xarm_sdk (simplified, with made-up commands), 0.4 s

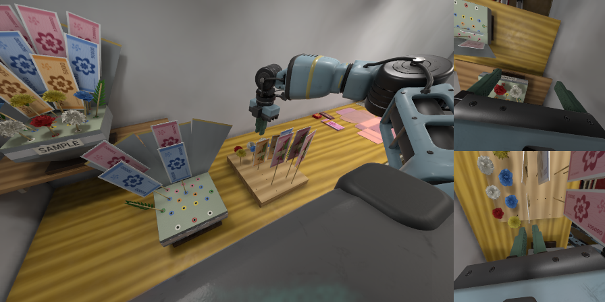R 505 -391 297, 0 0 -100, -99 -16 0, 14. L 500 358 571, 0 1 -100, 1 100 1, 110. Base. Head -26 41. Camera 87 -37 650, 68 -33 -66, -43 -90 0
right.set_servo_cartesian([505.1, -391.0, 297.1, 179.8, 0.1, -80.7])
right.set_gripper_position(104)
left.set_servo_cartesian([500.1, 358.4, 571.1, 179.7, -0.1, 179.6])
left.set_gripper_position(850)
base.move(0.0, 0.0, 0.0)
head.move(-25.7, 41.3)

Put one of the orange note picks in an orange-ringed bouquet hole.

right.set_servo_cartesian([506.3, -419.7, 267.6, 179.9, 0.1, -88.9])
left.set_servo_cartesian([500.3, 358.6, 570.9, 179.7, -0.1, 179.6])
base.move(0.0, -0.1, 0.0)
